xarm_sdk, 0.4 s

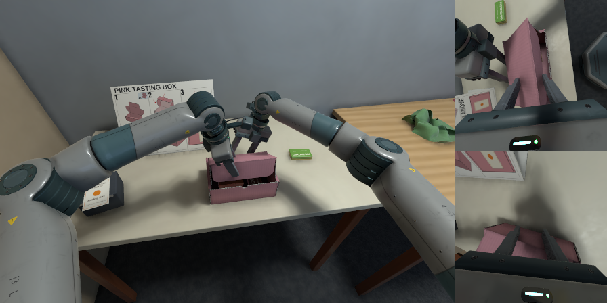R 780 -11 52, 0 37 -93, 0 -93 -37, 60. L 664 28 143, 22 -29 -93, -97 1 -23, 60. Base. Camera 206 107 624, 73 -10 -68, -15 -99 -1
right.set_servo_cartesian([779.8, -10.8, 51.9, -158.3, -0.3, 0.1])
right.set_gripper_position(399)
left.set_servo_cartesian([663.5, 28.0, 142.8, -166.1, -16.2, -94.3])
left.set_gripper_position(401)
base.move(0.0, 0.0, 0.0)

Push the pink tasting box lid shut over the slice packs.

right.set_servo_cartesian([779.9, -10.6, 51.6, -158.4, -0.3, 0.1])
left.set_servo_cartesian([651.4, 29.2, 115.4, -165.5, -16.4, -94.5])
left.set_gripper_position(397)
base.move(0.0, -0.1, 0.0)
